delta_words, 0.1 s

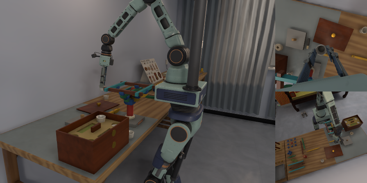R -221 270 1218, -14 99 0, -2 0 100, 43. Base. Camera 1273, 1 25 97, 100 -3 0

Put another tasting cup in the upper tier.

R left 11 up 3 near 53 ccw 4 close 10 B500500500
